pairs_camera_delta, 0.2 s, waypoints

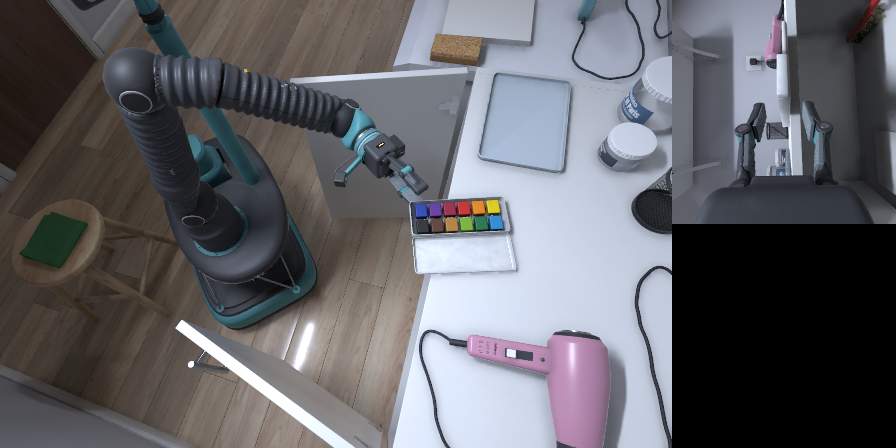R 151 -55 709, 57 71 -41, 12 42 90, 48. Camera 1442, -12 -42 -90

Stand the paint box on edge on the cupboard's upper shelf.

position x=+15 y=+26 z=-14 rotation rx=-0.4 ry=+0.0 rz=+0.0 grip=-7
